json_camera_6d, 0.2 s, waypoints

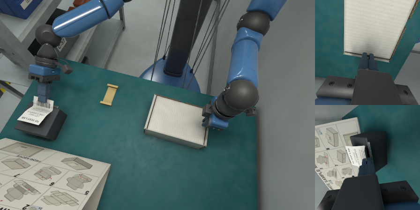R -425 -23 607, -24 94 23, 5 -22 97, 0. L 182 66 602, -10 41 91, 24 -87 42, 5. Base. Camera 687, 10 -38 -92
{"right": {"position": [-0.425, -0.023, 0.607], "rotation": [-0.970, -0.243, -0.003, 0.053, -0.222, 0.974], "gripper": 0.000}, "left": {"position": [0.182, 0.066, 0.602], "rotation": [-0.965, -0.262, 0.015, 0.244, -0.875, 0.418], "gripper": 0.005}, "base": [0.000, 0.000, 0.000]}

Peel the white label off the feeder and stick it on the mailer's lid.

{"right": {"position": [-0.424, -0.027, 0.603], "rotation": [-0.971, -0.241, -0.002, 0.056, -0.236, 0.970], "gripper": 0.000}, "left": {"position": [0.181, 0.066, 0.602], "rotation": [-0.965, -0.262, 0.016, 0.245, -0.875, 0.418], "gripper": 0.008}, "base": [0.000, 0.000, 0.000]}
